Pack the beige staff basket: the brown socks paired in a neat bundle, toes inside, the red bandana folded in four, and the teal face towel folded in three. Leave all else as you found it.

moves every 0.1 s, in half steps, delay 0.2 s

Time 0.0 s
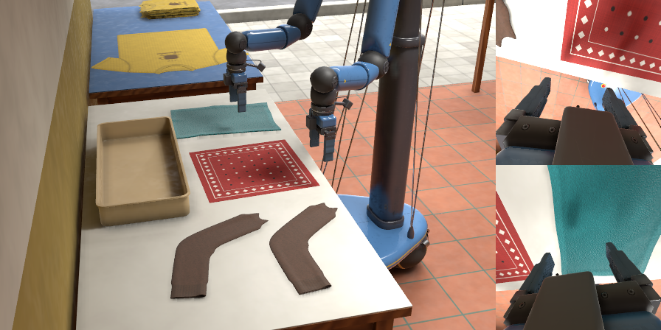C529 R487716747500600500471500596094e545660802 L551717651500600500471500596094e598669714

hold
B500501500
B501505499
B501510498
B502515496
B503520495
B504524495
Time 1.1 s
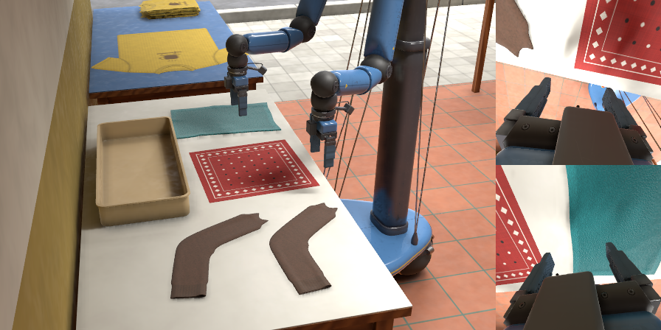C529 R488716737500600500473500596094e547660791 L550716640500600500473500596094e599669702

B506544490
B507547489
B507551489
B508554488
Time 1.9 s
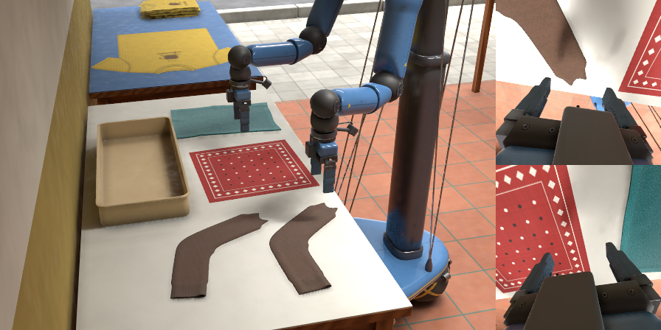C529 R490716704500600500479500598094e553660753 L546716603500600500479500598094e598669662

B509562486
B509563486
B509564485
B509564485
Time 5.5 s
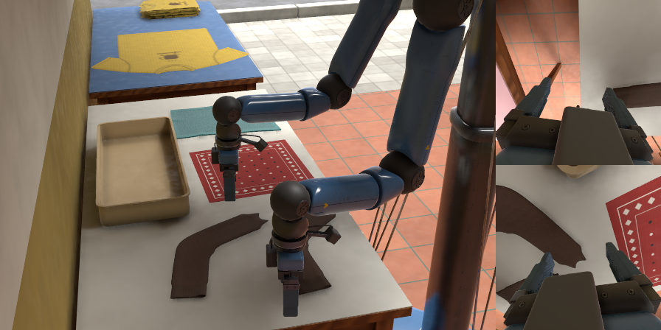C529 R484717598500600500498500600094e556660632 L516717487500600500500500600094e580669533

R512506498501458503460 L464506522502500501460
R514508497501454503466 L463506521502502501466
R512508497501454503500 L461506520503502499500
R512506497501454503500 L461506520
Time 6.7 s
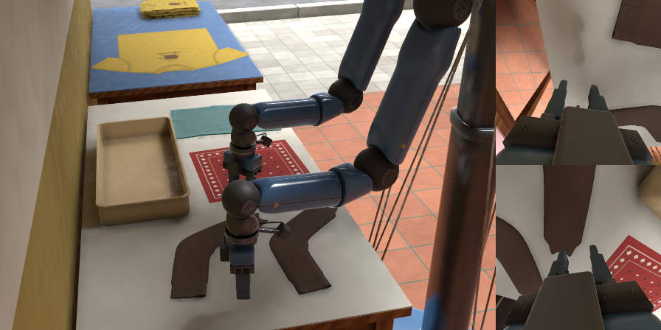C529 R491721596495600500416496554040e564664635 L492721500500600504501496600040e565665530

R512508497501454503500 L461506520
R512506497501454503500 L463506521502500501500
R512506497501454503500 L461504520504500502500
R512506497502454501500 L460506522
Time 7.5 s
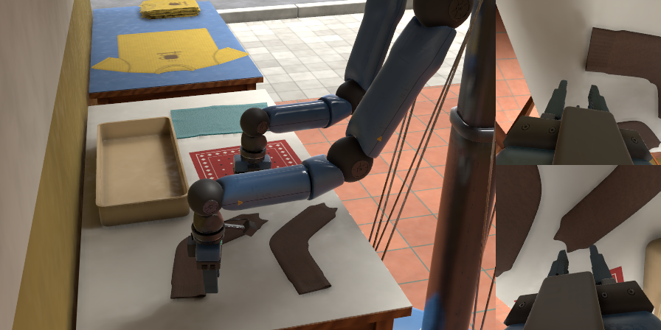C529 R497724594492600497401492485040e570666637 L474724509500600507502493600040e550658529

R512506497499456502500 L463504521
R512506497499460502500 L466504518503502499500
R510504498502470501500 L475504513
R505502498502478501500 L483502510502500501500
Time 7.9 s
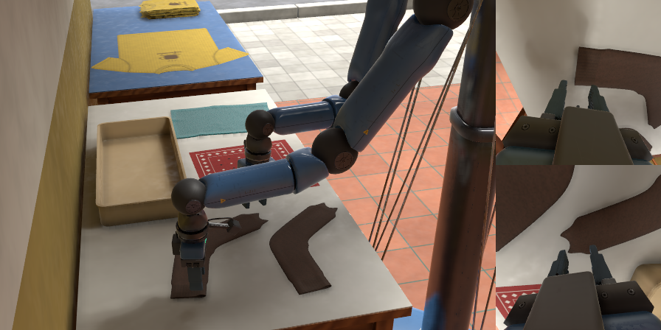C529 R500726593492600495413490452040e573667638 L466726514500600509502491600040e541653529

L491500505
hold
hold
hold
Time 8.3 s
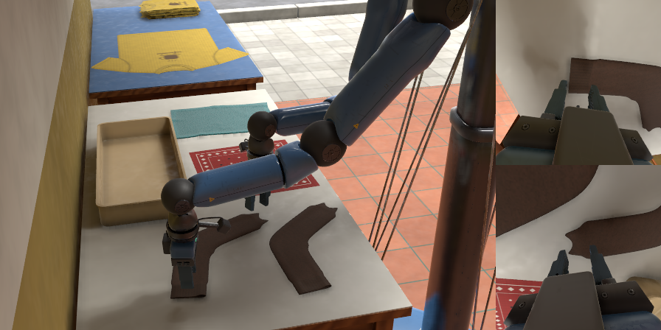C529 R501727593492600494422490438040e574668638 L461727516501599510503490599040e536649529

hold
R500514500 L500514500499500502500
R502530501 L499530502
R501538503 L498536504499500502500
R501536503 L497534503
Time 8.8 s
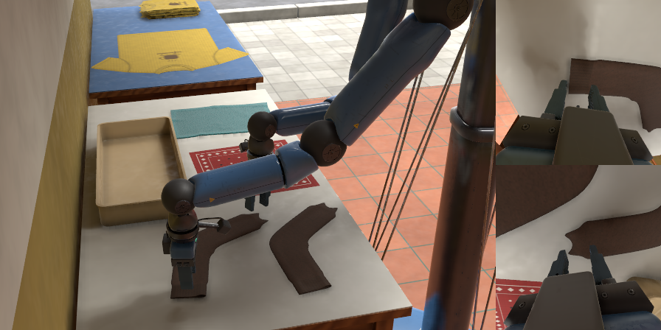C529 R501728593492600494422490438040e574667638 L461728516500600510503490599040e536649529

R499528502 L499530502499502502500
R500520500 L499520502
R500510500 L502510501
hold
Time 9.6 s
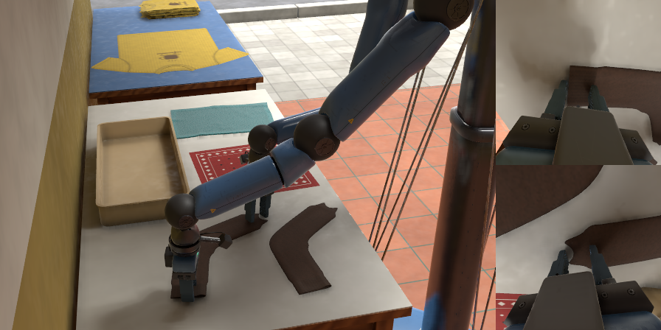C529 R501736593492600494422490438040e573667638 L461736517498600509504491599040e533645528

R489504491498500499500 L501502518
R489504491 L499502517502500501490
R490504493 L498502514502500501490
R495502496 L498502510500500500490
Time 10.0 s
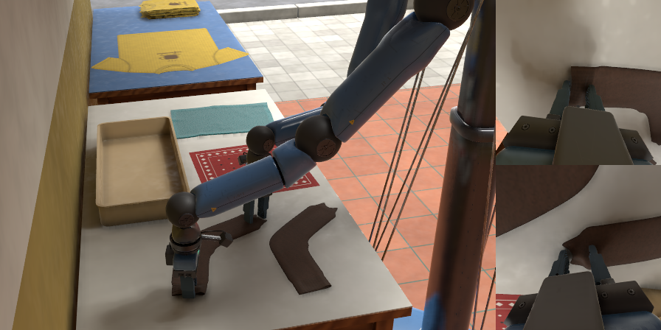C529 R499736592492600494422490438030e571667637 L461737519498600509504491600030e534646530

hold
hold
L500502500502500501490
L500502500502500501490
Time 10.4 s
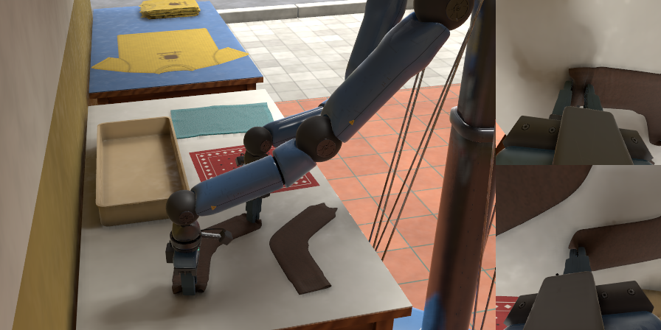C529 R498736591492599494422490438002e570666636 L461737520498600509504491600020e534647531

L500502500500500500490
hold
hold
L500500500500500500494
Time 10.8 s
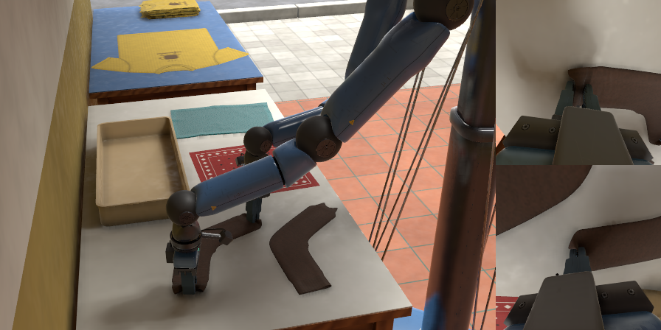C529 R498736591492599493422490438002e570666636 L461737521498600509504491599020e534647531

L498500499500500500495
L498502499500500500495
hold
hold
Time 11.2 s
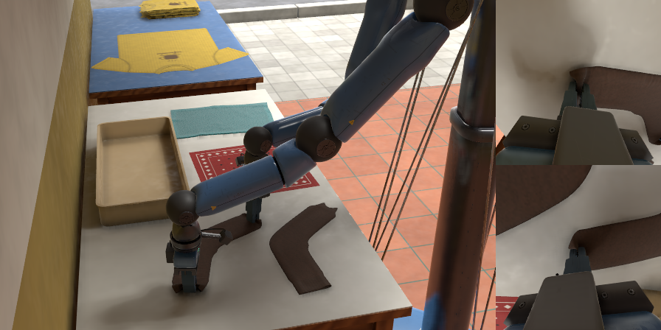C529 R498736591492599493422490438002e570666636 L461737521498600510504491599010e534647531

L501502498
R502494501 L501492498
R503480499 L503476497
R506460496 L507452494
R511438496 L511430494
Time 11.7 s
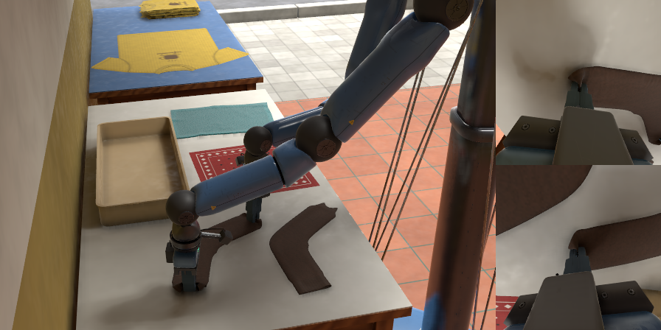C529 R498736591492599493422490438002e570666636 L461736521498600510504490599004e534647531

R515422496 L517414496
R515412496 L521406496500498500500
R520414504500496500500 L533410499500494500500
R527420518501490498500 L552422510501490498500
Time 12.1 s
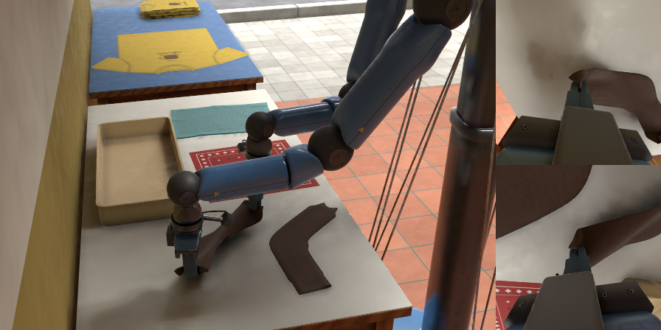C529 R500723590492599493422490438002e572667637 L463722520498600509504491599004e542653532

R536436537501484498500 L574444521501486498500
R544456554500478500500 L588466529501482498500
R552476562500476500500 L595482533500478500500
R552490560501476498500 L594488534500478504500
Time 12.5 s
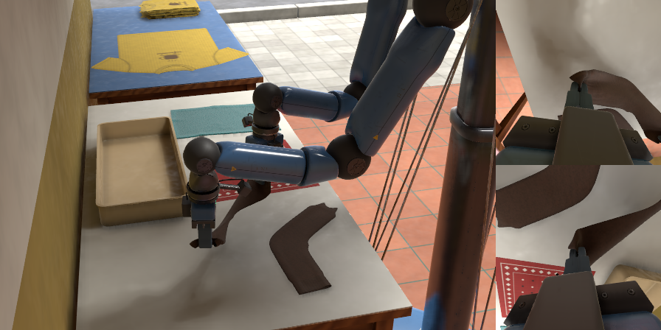C529 R506706594492599493427490433002e576668639 L474705521497600509497491600004e553660534

R553510545501480498500 L594500530500482504500
R552534525502486501500 L592518520503484499500
R557552505 L584540508502488494500
R565562491500498500500 L574562495501494492500
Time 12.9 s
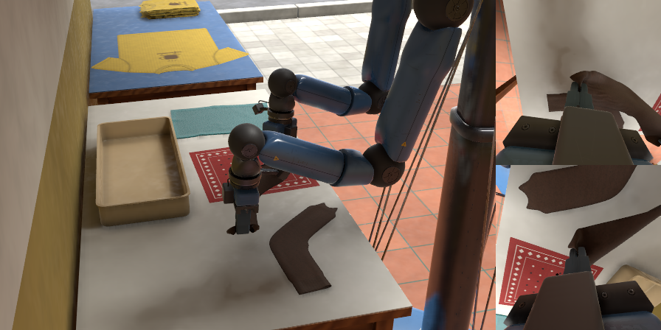C529 R517704606494599491439489421002e587670647 L495702528493599509482490598004e573668539

R567566486 L571572487
R565562487 L573570484500500496500
R562556488 L572564485
R555554489 L562562488
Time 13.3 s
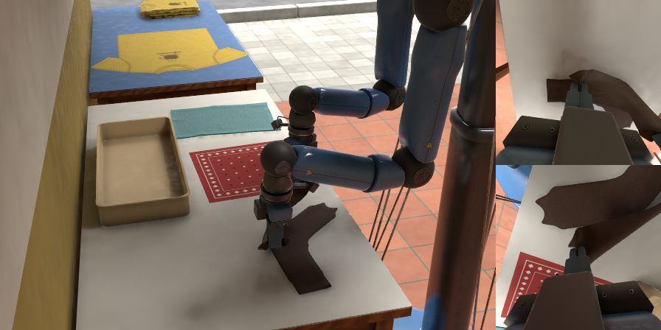C529 R531717605494599492442490419002e600671655 L512715528497599510476490597004e590671542

R545548491 L550554491
R531538494 L536540492
R522528494 L527530494
R519522497 L519526495500500500500
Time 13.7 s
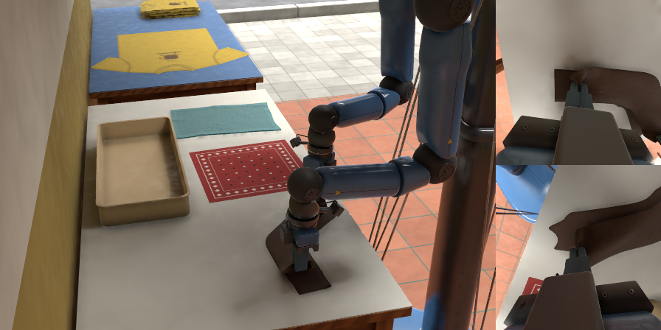C529 R543729603494599492442490419002e606670661 L526728525498600510476490597004e602670546

R513514499 L514518497
R507506499 L507506499
hold
hold
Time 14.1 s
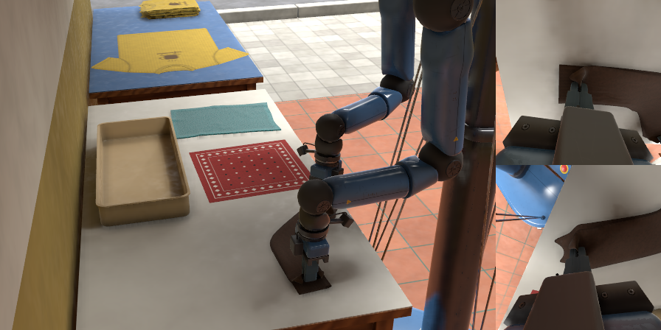C529 R547734602494599492442490420002e607669664 L531734524498600510476490597004e606670548

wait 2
R500500500500500500540 L500500500500500500540
R500500500500500500540 L500500500500500500540
R500500500500500500540 L500500500500500500540
R500500500500500500540 L500500500500500500540
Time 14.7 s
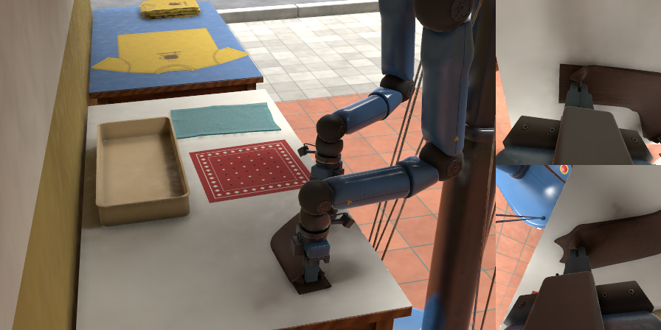C529 R547734602494599492442490420002e607669664 L531734524498600510476490597004e606670548

R500500500500500500535 L500500500500500500540
L500500500500500500532
hold
hold
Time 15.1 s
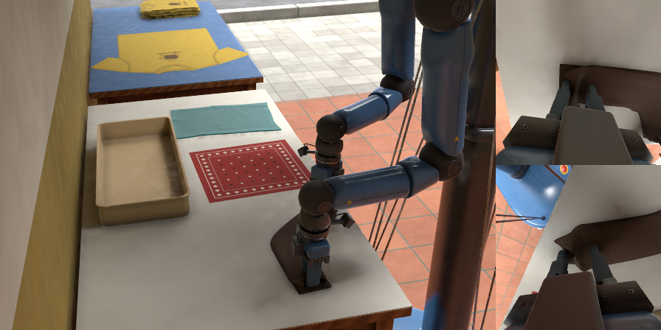C529 R547734602494599491441490420046e607669664 L531734524498600510476490597038e606670548

hold
hold
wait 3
R506498507497498501500 L504498495504500502500
R510500511494498504500 L508498491507500503500
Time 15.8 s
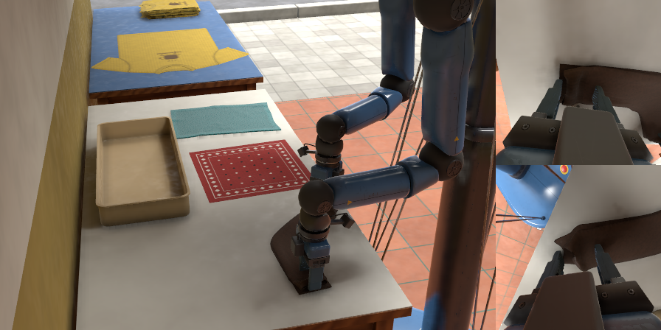C529 R547734602494599491441490420056e607669664 L531734524498600510476490597056e606670548

R511506509494500504500 L510506491507500503500
R508512506497500503500 L507514494504500500500
R503510503
hold
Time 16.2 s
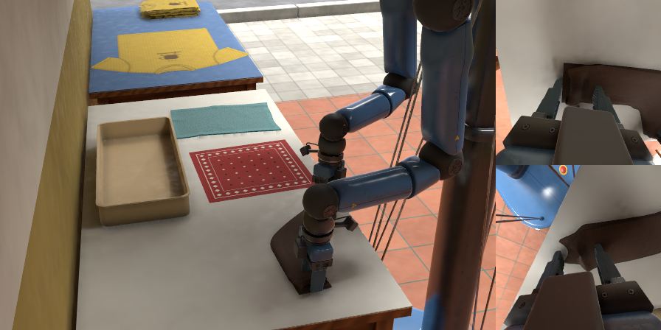C529 R549735603492599488442486419056e610668667 L532735523496599514476486596056e606670549

hold
L500502500
R498502499500500500460 L500502500500500500460
R497502497500500500460 L500502504500500500460
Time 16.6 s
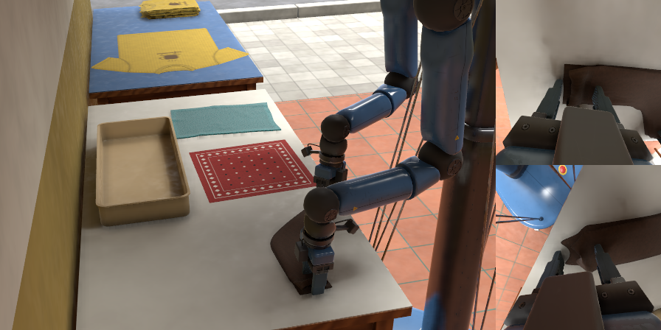C529 R549736604492599488443485419056e610668667 L532736522496599514476485596056e606670549

R496504494499500502460 L499504508500500500460
R491504490 L497504512
R487504484497500501460 L495504515503500499460
R486504483498500499471 L495504515502500501466
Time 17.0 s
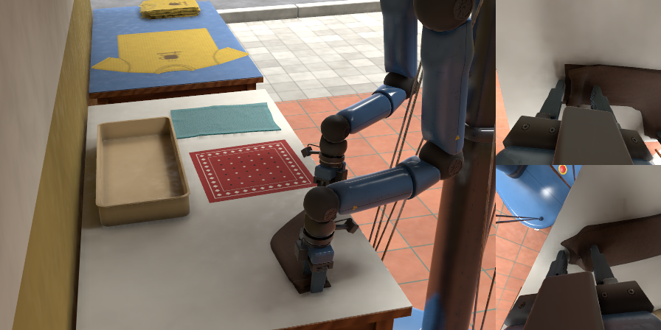C529 R549736603491599488443485419037e610668667 L532736523496599514476486596042e606670549

R489502486 L495504515500500500500
R493504491 L496502514
R496504494 L499504508
L498504504
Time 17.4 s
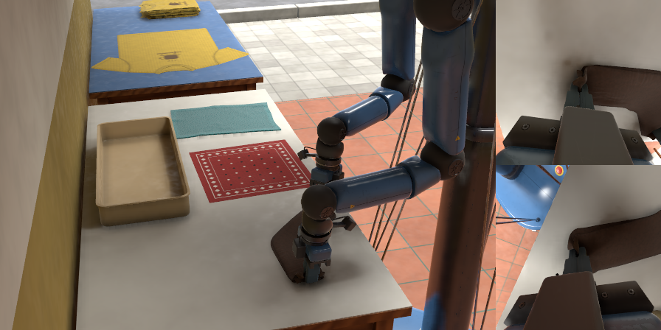C529 R546736600491599487443485420004e607669664 L531736527496599514476485596005e607670549

hold
hold
hold
R496488494505500498500
R492468488509500495500
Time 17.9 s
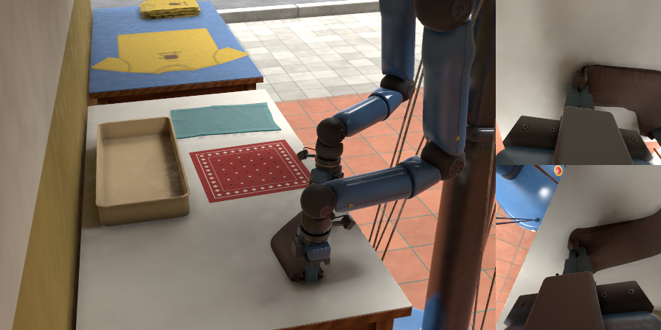C529 R546736599491599487442485420004e607669664 L531736527496599514476485596005e607670549

R485450480510498491500
R478442471513496490500
R472446459515492491500
R469454452515490491500
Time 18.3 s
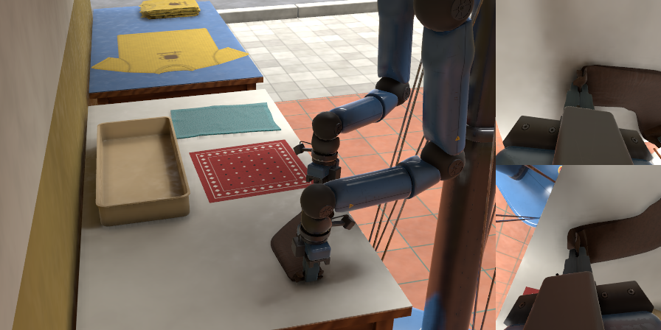C529 R544728596496600493443492418004e602670660 L531736527496599514476485596005e607670549

R465466445516488489500
R462480442517486490500
R463500440517484490500
R468520443519484491500
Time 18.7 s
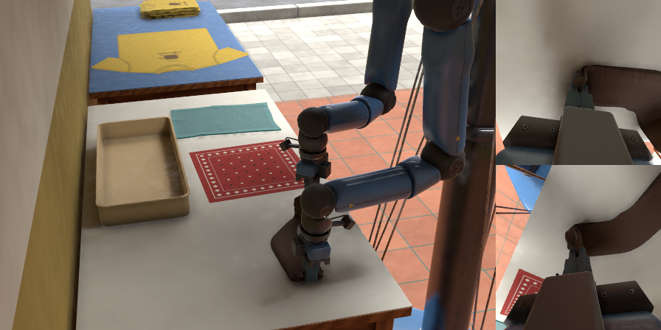C529 R537719585503600505449506414004e589670645 L531736527496599514476485596005e607670549

R476538446519486491500
R480546452517488492500
R485540463514488493500
R490530474511492494500
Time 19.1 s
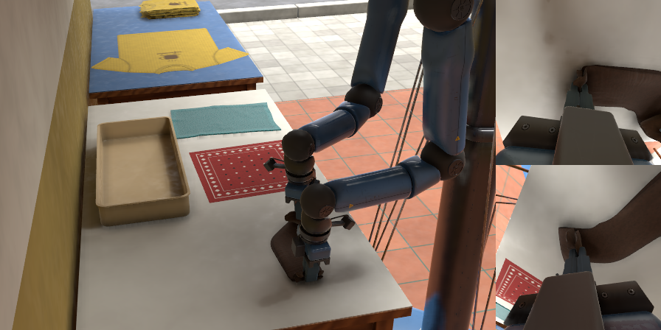C529 R530725573509597521460522411004e575665626 L531736527496599514476485596005e607670549

R495518487505496498500
hold
hold
hold
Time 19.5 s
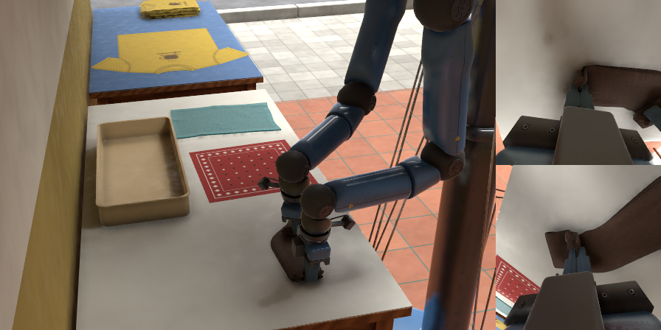C529 R528731568511596527466529411004e568659615 L531736527497599515476485596005e607670549

hold
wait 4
R500500500500500500526
hold
hold
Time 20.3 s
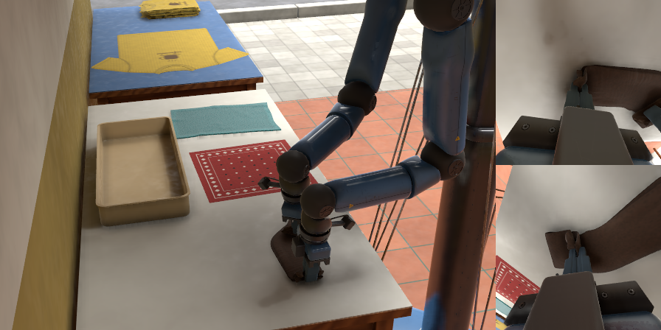C529 R528731568510596527465529411004e568659615 L531736527496599514476485596005e607670549

hold
hold
hold
hold
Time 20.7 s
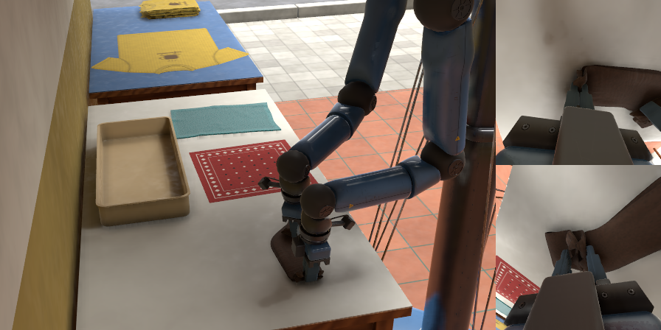C529 R528731568510596527465529411030e568659616 L531736527496599514476485596005e607670549

hold
R499494497
R496480494497500501500
R496462494492500503500
R501440503485500504500
R506428516479500508500
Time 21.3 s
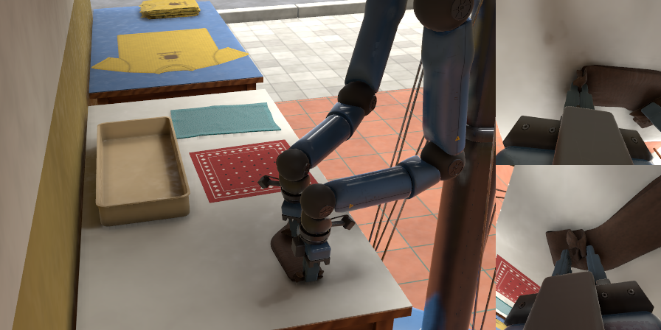C529 R528729567510596526465528411030e569659616 L531736527496599514476485596005e607670549

R513430541474502510500
R517440562474504510500 L499500502
R511456579479512508500 L499484506498500499500
R502472590486522507500 L497462512496500500500
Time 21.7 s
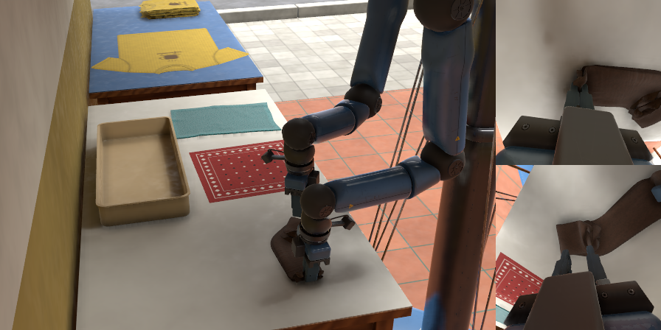C529 R529714571504599511464512408030e576666627 L531736527497599515476485596005e607670549

R494488598492528508500 L494440519494502499500
R491500601496532505500 L492428529492504499500
R488504604498536504500 L491428542490510498500
R488504604498536504500 L488436552488518497500
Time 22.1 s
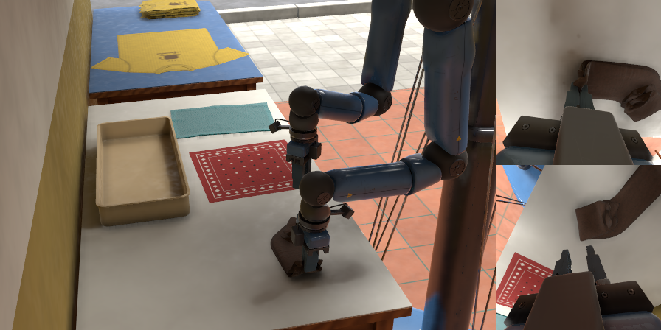C529 R530707590498600499450498413030e587670644 L530728530497599512476488596005e608670548

R488504602498534504500 L484444561484524497500
R488504602498534504500 L483454569481526498500
R488504604498536504500 L488468573480528502500
R488504604500536504500 L491482575476530505500
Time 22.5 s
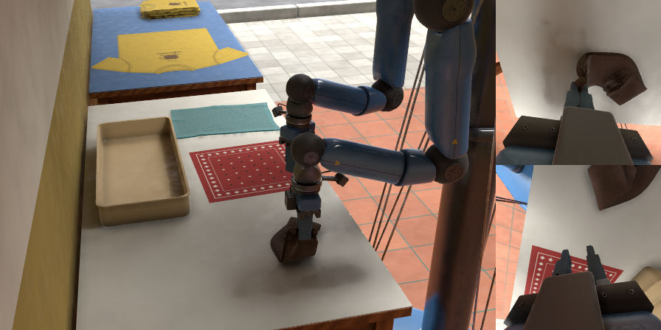C529 R528708613495600497429494430030e598671653 L528714541499600501488499599005e607670544

R488502604500534504500 L501506572471528502500
R486502603498534504500 L512530568467526501500
R486504603498536504500 L516544564465524505500
R488504604500536504500 L518550560466522507500
